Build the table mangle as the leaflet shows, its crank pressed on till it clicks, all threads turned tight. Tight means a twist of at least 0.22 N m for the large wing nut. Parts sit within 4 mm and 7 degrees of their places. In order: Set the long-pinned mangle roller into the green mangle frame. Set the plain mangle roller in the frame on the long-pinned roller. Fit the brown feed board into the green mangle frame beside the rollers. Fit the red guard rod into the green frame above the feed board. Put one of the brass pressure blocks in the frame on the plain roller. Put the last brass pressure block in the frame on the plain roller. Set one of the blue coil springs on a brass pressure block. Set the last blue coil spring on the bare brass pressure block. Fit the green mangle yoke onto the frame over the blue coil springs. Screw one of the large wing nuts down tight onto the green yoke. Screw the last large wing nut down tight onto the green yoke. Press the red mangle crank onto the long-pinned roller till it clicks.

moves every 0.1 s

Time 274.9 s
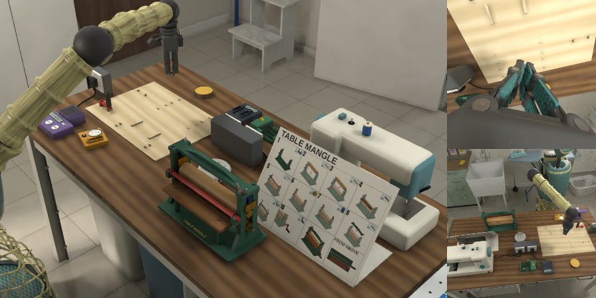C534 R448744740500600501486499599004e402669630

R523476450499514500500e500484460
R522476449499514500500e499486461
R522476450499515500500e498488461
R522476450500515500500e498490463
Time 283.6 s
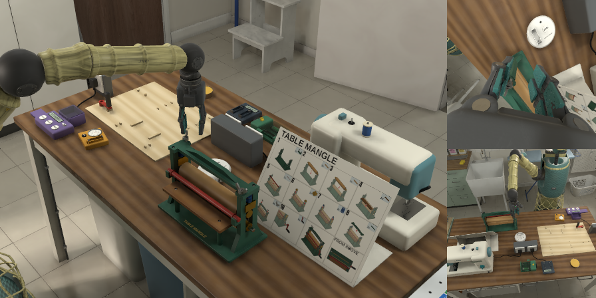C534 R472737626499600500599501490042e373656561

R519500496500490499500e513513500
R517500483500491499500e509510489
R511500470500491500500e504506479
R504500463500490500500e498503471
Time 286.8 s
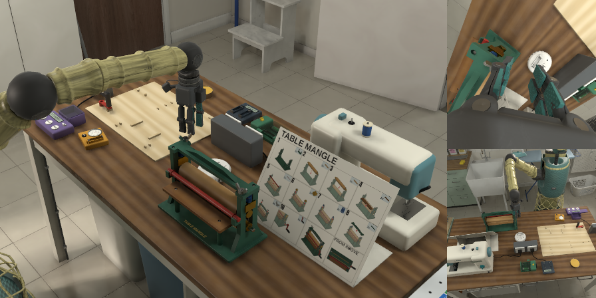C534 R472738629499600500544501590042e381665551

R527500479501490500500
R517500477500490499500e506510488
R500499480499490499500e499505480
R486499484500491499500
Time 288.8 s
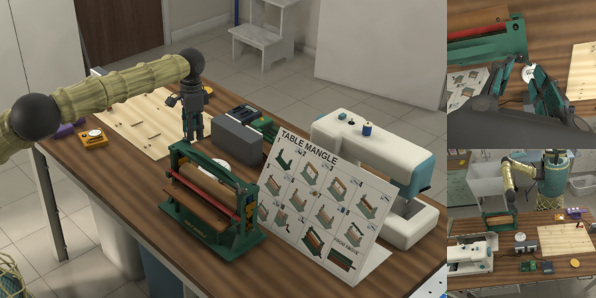C534 R471738620499600500471499596042e384673539

R480499487500495499500
R486499494500497500500
R493500499
hold
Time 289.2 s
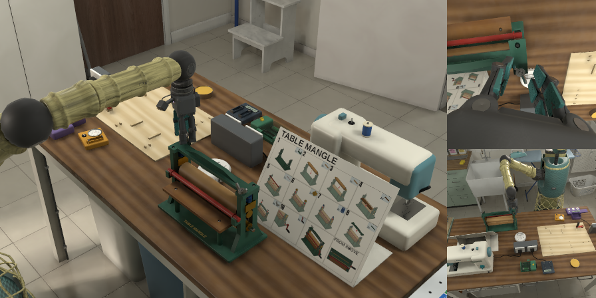C534 R466738618500600500468500595042e381673532

hold
R500499500500500500460
R500499501499500500460
R499499500499500500460
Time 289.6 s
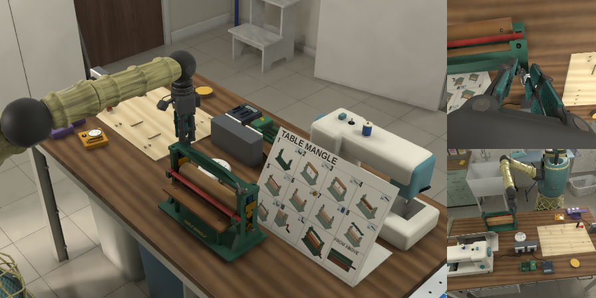C534 R466738617500600500468500595015e381673532

R499499501500500500500
hold
hold
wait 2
R499500501500516500500
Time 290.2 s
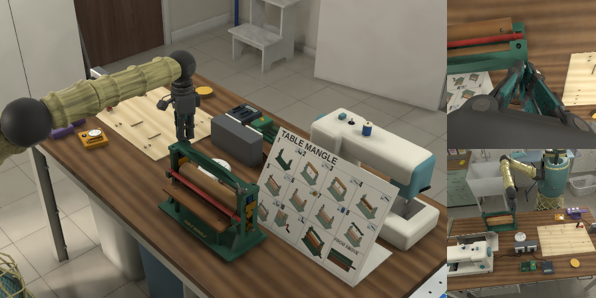C534 R466738617500600500468500595004e381673532

R499500501500532500500e495491507
R499500501500538500500
R499500501500538500500
R499500501500538500500e493488510
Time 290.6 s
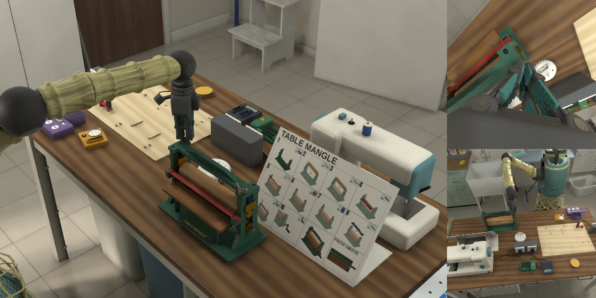C534 R466738617500600500527500596004e378667536

R499500501500538500500
R499500501500538500500e493488512
R499500501500536500500
R499500501500522500500
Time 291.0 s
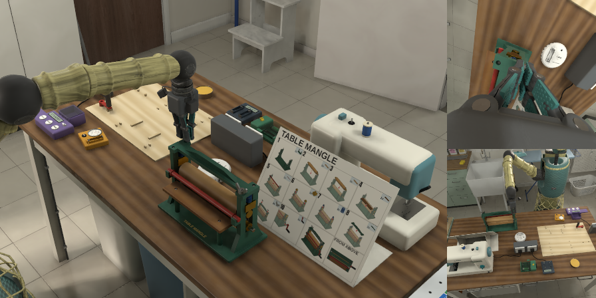C534 R466738617500600500572500569004e375662541

R499500501500508500500
hold
hold
R499500501500501500518
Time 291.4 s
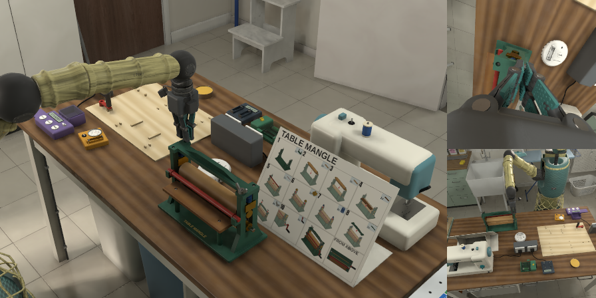C534 R466738617500600500574500568004e374661542

hold
hold
R500500500
hold
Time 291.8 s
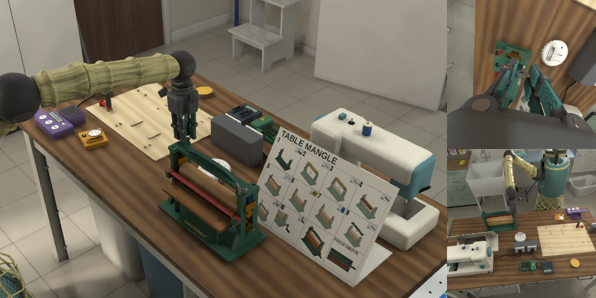C534 R466738618500600500574500567024e374661542

hold
hold
R499493501
R499484501
R499473501e496495502
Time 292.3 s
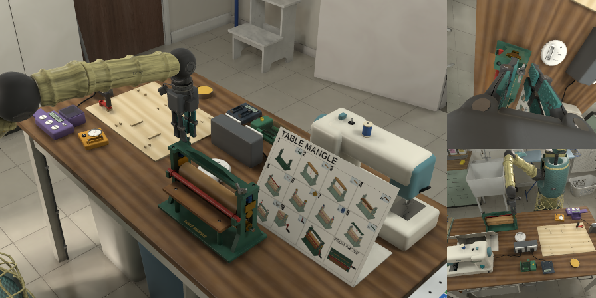C534 R466736618500600500574500567024e374660542

R497467504500500500511e495493504
R492472512499501500500e494490509
R487483522498502499500e493489515
R481500534498502498500e494490520
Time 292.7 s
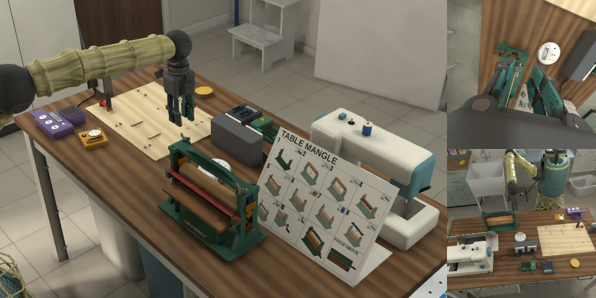C534 R463724623500600499575500566035e371656546

R476515543498502498500e495491525
R474525545498502498500e497492528
R474530543498502499500e499494529
R477531538498502499500e500496528
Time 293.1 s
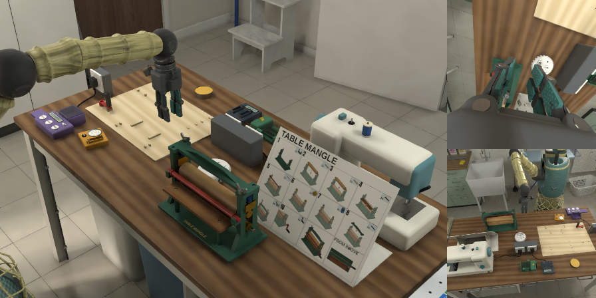C534 R452734642503600495577501563035e369653558

R481528532499502499500e501498525
R487521523500501499500e501499517
R492512513e501500510
R496504505500500500500e501500504
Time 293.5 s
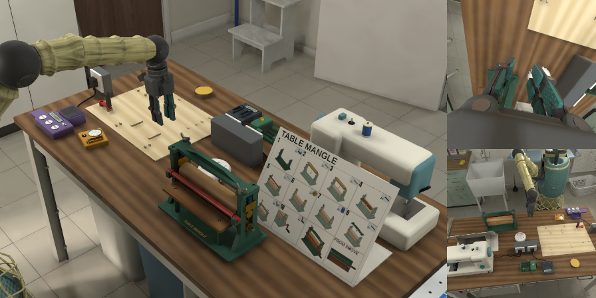C534 R446743652504600494579500562035e369652567

R499501502
hold
hold
B500500501
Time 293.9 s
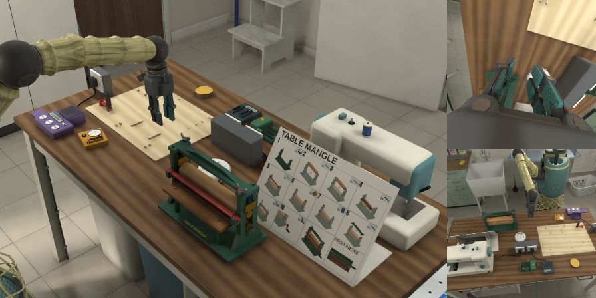C534 R446743653504600494579501562035e370652567

B500500511
B500500528
R499500503 B500500544
B500500552
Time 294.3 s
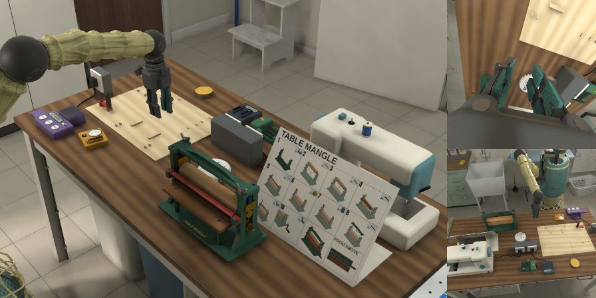C534 R442743669505600494573500568035e373652577

B500500550
B501500538
B501500520
R501500498
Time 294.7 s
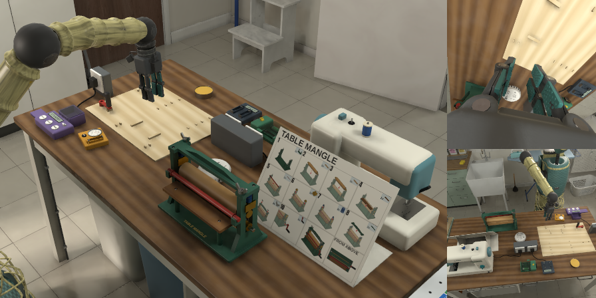C534 R434744692505600494565501576035e375652593

hold
R500499499
hold
hold
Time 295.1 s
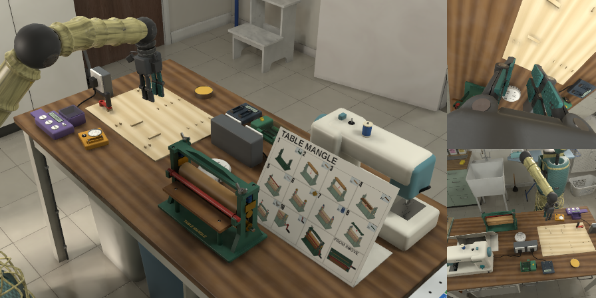C534 R434743691505600495565501576035e376652593

hold
R496501505
R490502511499501499500
R482504520
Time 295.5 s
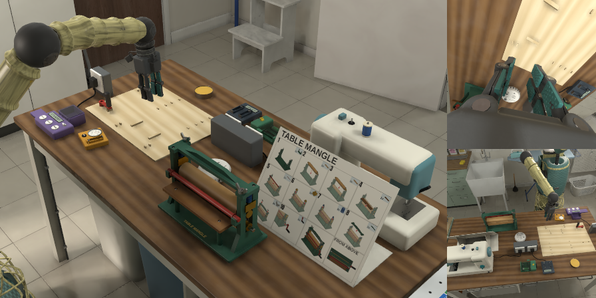C534 R433744693505600495565501576035e375651595

R474506529499502498500e490496526
R468508537498502498500e487497534
R464509541498502498500e483497540
R462509543498503498500e481498542
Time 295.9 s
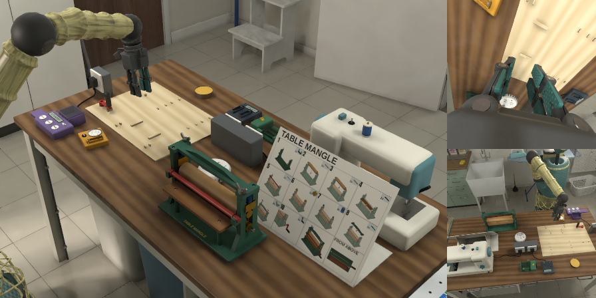C534 R419747709508599491568501573035e369650610

R462509543498503497500e480500543
R463510543498502497500e479502542
R462510543498502498500e479504542
R462509542498503498500e478506542
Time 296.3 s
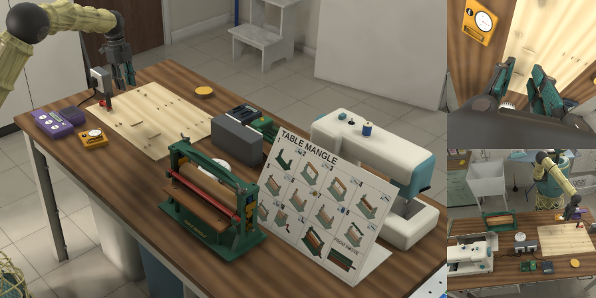C534 R402752728512598487571501571035e359651629

R462509543499503498500e477508542
R462509543499503498500e476510542
R463510542498502498500e476513542
R463513542498502498500e477516542
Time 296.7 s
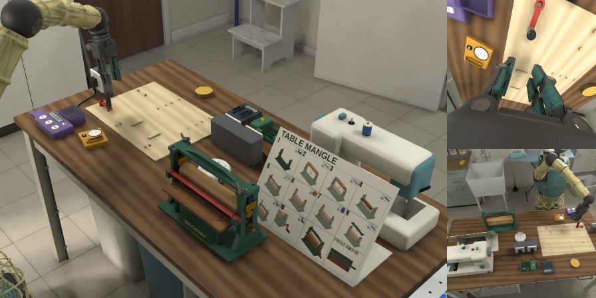C534 R385756747514598483574501567035e348655648

R465516540498502498500e478519540
R472523531499502498500e484519534
R481529522500502499500
R491525511500501500500
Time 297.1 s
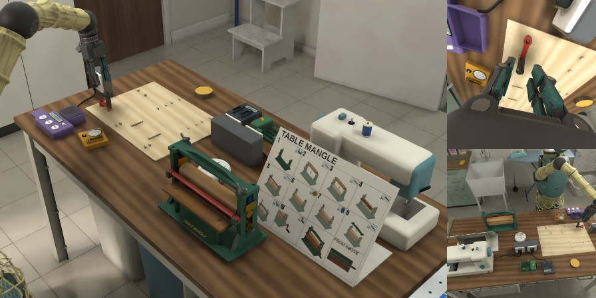C534 R373766761516597480576501565035e341664664

R497517503
R499507500
hold
hold
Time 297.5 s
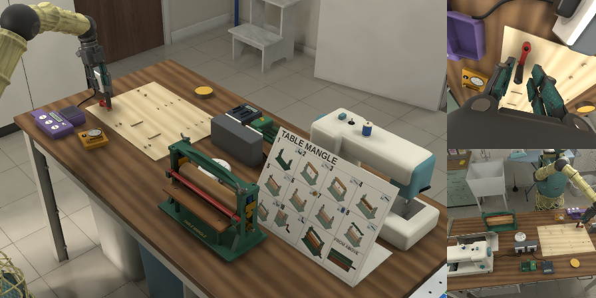C534 R372770762516597480576501565035e341666666

R501507500
R501515500
R500525500e505509506
R500531500e506512508
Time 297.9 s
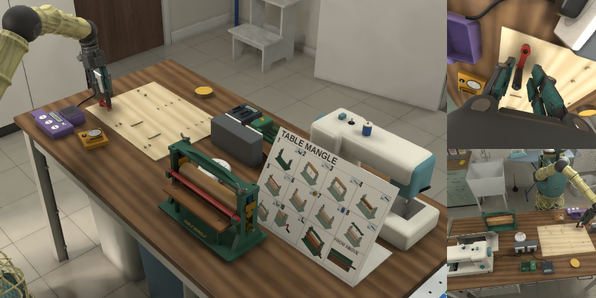C534 R372775763516597480576501565035e342668668

R500527500e503510507
R499519500e502507505
R499508500
R500502500
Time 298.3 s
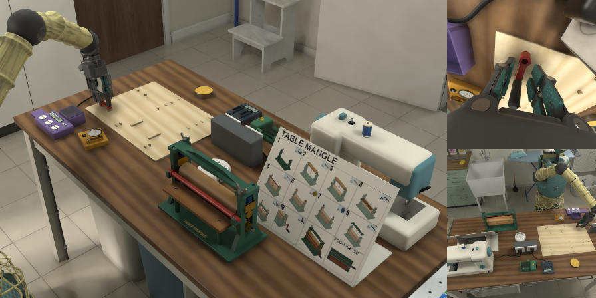C534 R372786763516597480576501565035e343672670

hold
hold
R500501500
R500503500
R500505500
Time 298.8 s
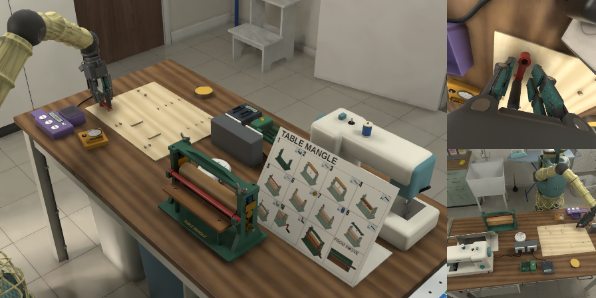C534 R372786763516597480576501565035e343672670

R500505500
R499505500
R499506500
R500506500
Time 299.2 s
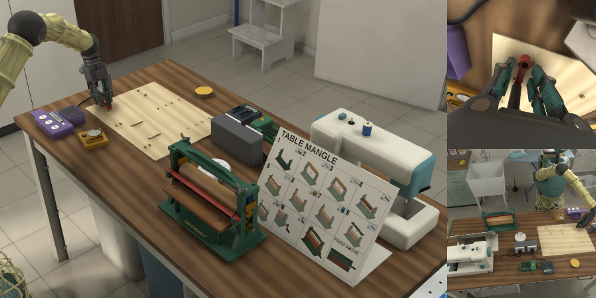C534 R372789763516597480576501565035e343673671

R500505500
R500505500
R500505500
R500503500
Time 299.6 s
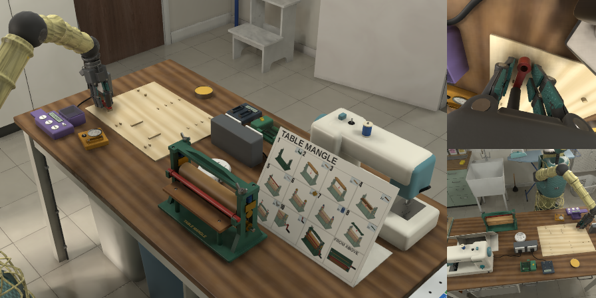C534 R372791763516597480576501565035e343674672

hold
hold
hold
R500500500500500500465
hold
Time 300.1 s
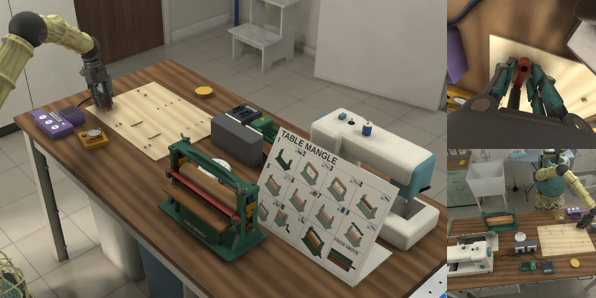C534 R372792763516597480576501565025e343674672

hold
hold
hold
hold
R500492500
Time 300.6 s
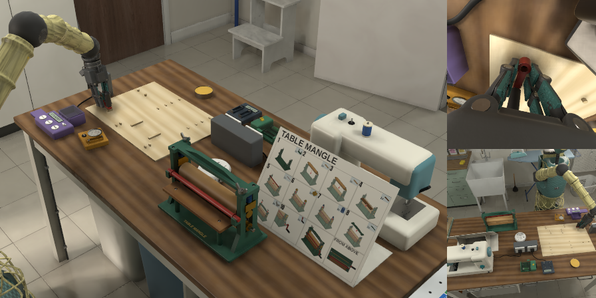C534 R372791763516597480576501565022e343674672

R500484500
R499474499e499490491
R499467499501499500500e500486487
R499455497503497503500e505479477
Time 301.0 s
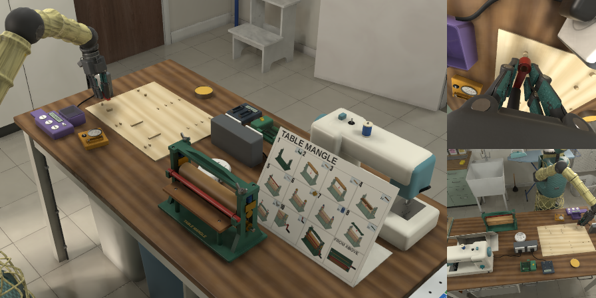C534 R372779762516597482575500566022e342669668

R498447494507495507500e512472465
R496447488513491514500e518466451
R494452483518486521500e525468441
R493459481520484525500e533478439
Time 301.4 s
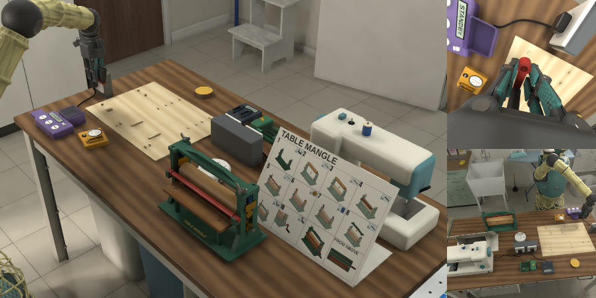C534 R370759758498600501566501576022e349656648

R493466481519484527500e540491444
R493471481517483529500e544503452
R492472481516483530500e545513459
R492471481514483530500e553526464
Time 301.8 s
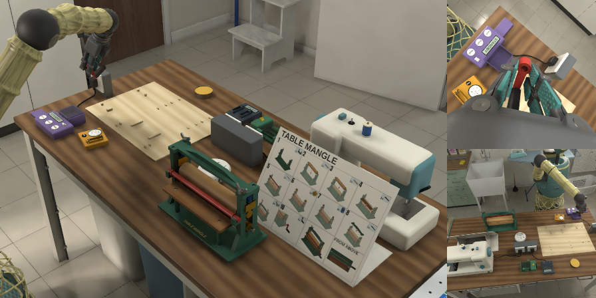C534 R367745749456587521544501590022e367655626

R492471480512483531500e559539470
R494471480510483533500
R494471480508483533500
R494474481506485530500
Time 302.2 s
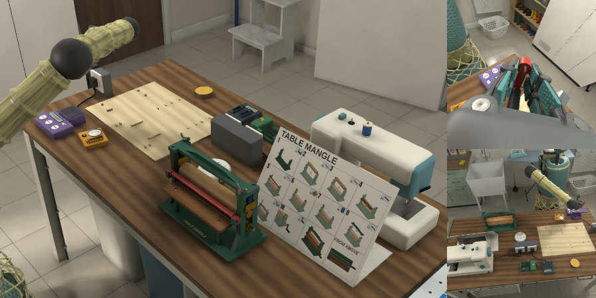C534 R363730739414549515517501599022e389672616

R495478484504487526500
R496484489502490519500
R498491494501494512500
R498496497500497506500
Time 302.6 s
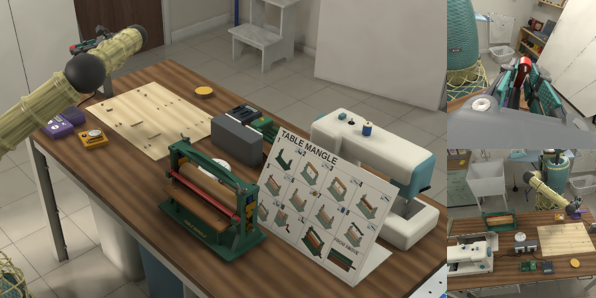C534 R362724735404528505505500600022e397684616

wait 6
R499500500
hold
hold
hold
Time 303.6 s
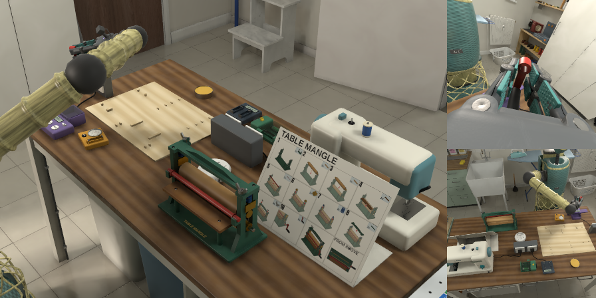C534 R362724735404526504505500600022e398685616

B500500496
B500500489
B500500481
B500500473
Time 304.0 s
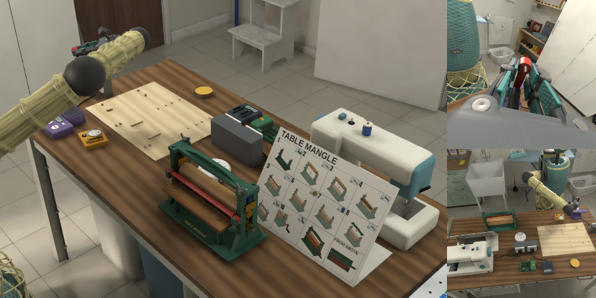C534 R366724731404526507508501600022e398685611

R501500499 B500500466
B500500459
B500500452
R500499499 B500500445
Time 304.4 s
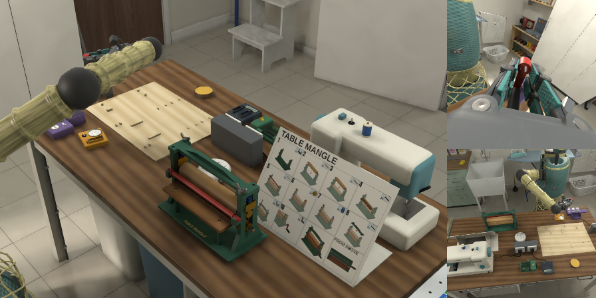C534 R378724717405526517518501598022e397685592

B500500440
B500500435
B500500430
B500500427
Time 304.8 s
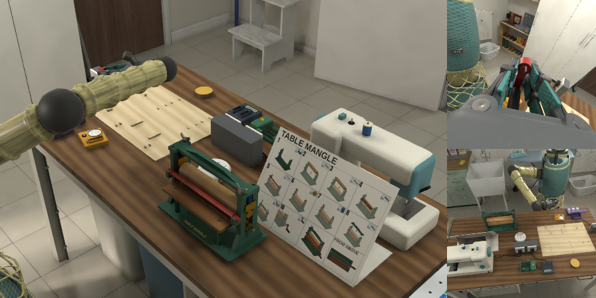C534 R399724685411526538539501592022e390685561

B500500424
B500500421
R499500499 B500500419
B500500419
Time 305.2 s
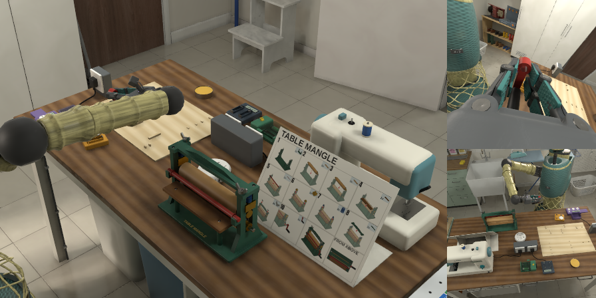C534 R412724644423526558560501580022e374685526

B500500419
B500500420
R500499501 B499500421
R500499501 B499500423
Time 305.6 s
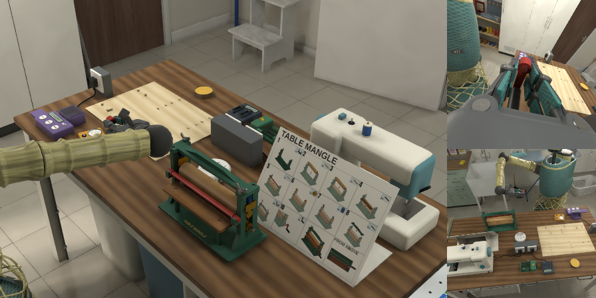C534 R415724601440526575578500562022e349685496

B500500426
B500500430
R500500501 B500500435
B500500440
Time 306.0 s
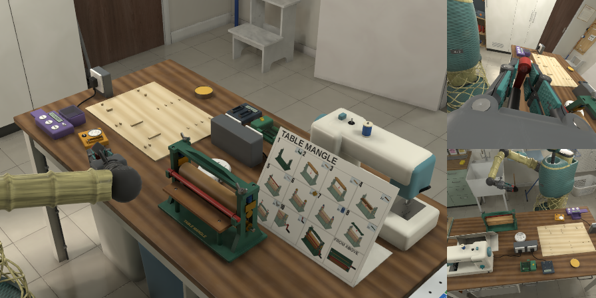C534 R409724563457526587590500544022e322685475

B500500445
B500500452
B500500459
R501500502 B500500465
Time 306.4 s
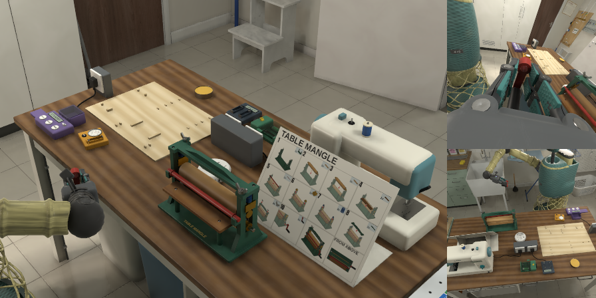C534 R400724538471526592595500530022e301685465

B500500472
B500500480
B500500489
R501500502
